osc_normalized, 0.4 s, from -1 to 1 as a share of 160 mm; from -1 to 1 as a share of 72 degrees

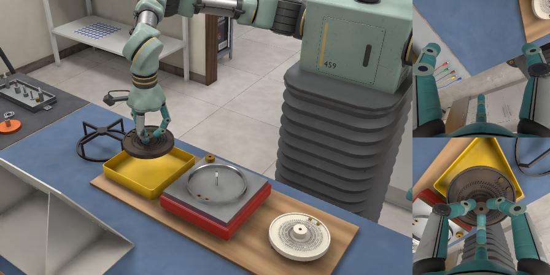R 532 -346 130, -1 -3 -100, -94 -35 2, 22, tips 0 -19 145, 17 9 145, -16 10 145. L 528 368 239, 0 0 -100, 0 -100 0, 142, tips 0 82 147, 71 -41 147, -71 -41 147. Base. Camera 1244 338 779, -68 -48 -56, -57 82 0

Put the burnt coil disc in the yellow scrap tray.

[0.000, -0.008, -0.327, -0.026, -0.003, -0.005, 0.90, 0.000, 0.000, 0.000, 0.000, 0.000, 0.000, 0.000, 0.000, 0.000, 0.002, -0.001, -0.001, 0.000, 0.000, 0.000, -1.00, 0.000, 0.000, 0.000, 0.000, 0.000, 0.000, 0.000, 0.000, 0.000, 0.000, 0.000, 0.000]
